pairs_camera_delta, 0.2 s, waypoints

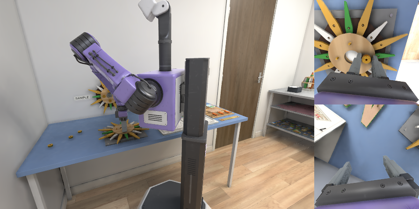R -169 19 1237, 2 96 29, -38 28 -88, 94. L -202 148 921, 2 96 29, 19 28 -94, 32. Base. Camera 455, -2 -96 -29

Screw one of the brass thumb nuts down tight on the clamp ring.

R: position x=+0 y=+0 z=+0 rotation rx=+0.3 ry=+0.0 rz=+0.2 | L: position x=-1 y=+0 z=+0 rotation rx=-0.6 ry=-22.6 rz=-7.2 grip=-15 | base forward=+0 left=+0 turn_left=+0.0
